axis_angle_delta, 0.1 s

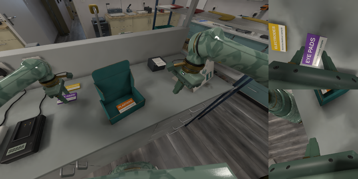R 411 -226 162, -3 9 -100, 96 27 0, 0. L 505 370 51, 1 -1 -100, -97 -25 -1, 54. Base. Head -5 49. Camera 155 -6 484, 66 -6 -75, -8 -100 0

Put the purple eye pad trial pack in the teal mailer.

right position: 0.0 0.0 0.0
left position: -2.8 -2.7 4.0; rotation: -0.01 0.12 0.99 1.9; gripper: 5.0
base: 0.0 0.0 0.0
head: 0.1 0.0
